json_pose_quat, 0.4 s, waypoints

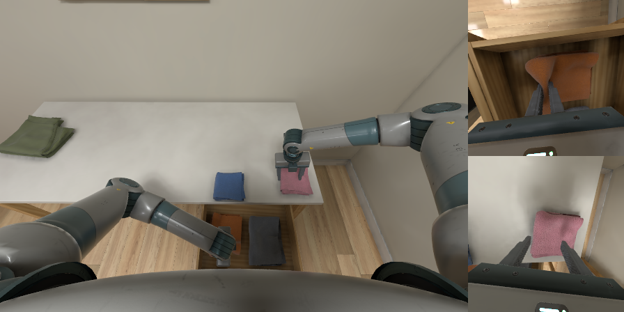R 529 -255 881, -1 -17 -98, -7 -98 17, 80. L 262 36 744, 14 0 -99, 99 -1 14, 14. Base. Head 0 55. Camera 128 -1 1629, 57 0 -82, 0 -100 0
{"right": {"position": [0.529, -0.255, 0.881], "rotation": [0.088, 0.996, -0.036, -0.002], "gripper": 0.080}, "left": {"position": [0.262, 0.036, 0.744], "rotation": [0.048, 0.708, 0.703, 0.049], "gripper": 0.014}, "base": [0.000, 0.000, 0.000], "head": [0.000, 0.960]}

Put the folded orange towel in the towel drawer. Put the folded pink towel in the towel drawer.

{"left": {"position": [0.253, 0.036, 0.734], "rotation": [0.044, 0.705, 0.706, 0.046], "gripper": 0.008}, "head": [0.000, 0.959]}
